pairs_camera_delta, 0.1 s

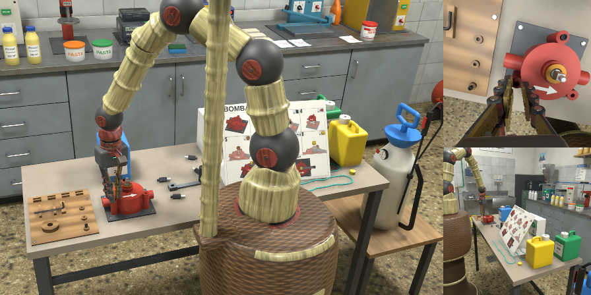R -346 149 1568, -6 87 49, 80 -26 55, 15. Base. Camera 1012, 6 -87 -50

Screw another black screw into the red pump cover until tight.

position x=+2 y=-1 z=+2 rotation rx=+1.8 ry=-27.7 rz=-16.0 | base forward=+0 left=+0 turn_left=+0.0
